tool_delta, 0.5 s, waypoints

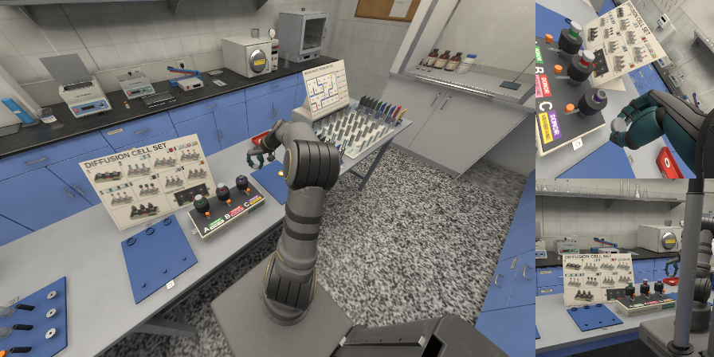R -52 521 561, 0 100 0, -92 0 40, 20, tips 12 21 104, 18 54 106, 3 53 105. Base. Camera 697, 0 73 68, 100 0 0

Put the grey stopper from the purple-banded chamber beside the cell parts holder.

R449460610500500534485t501515496i499490497m500497498 B500500500
